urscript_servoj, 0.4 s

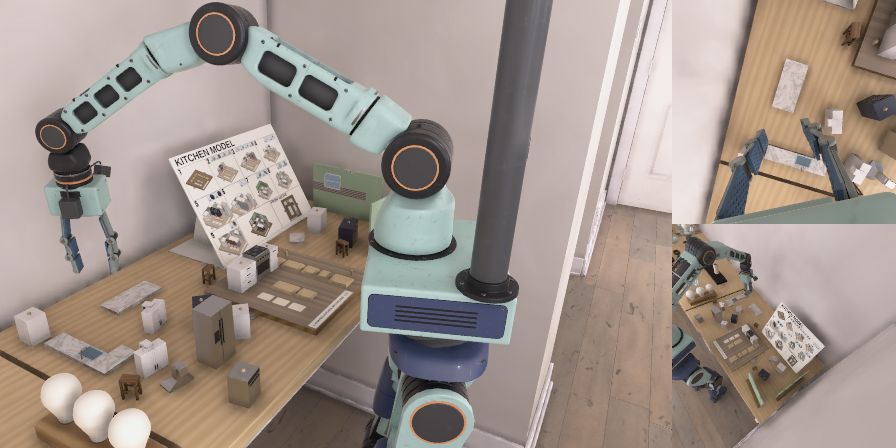R joints 5 55 7 69 -14 55 -95, 661 -44 138, 2 -10 -99, -98 -19 0, 60. Torso joints 453. Base. Camera 42 830 662, 13 -90 -41, -99 -15 1
servoj([0.0933, 0.9681, 0.1207, 1.2007, -0.2434, 0.9638, -1.6502])
rq_move(144)
set_torso([0.453])
set_base([0.000, 0.000, 0.0000])

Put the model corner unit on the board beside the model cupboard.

servoj([0.1006, 1.0744, 0.2674, 1.0367, -0.3845, 0.9788, -2.1830])
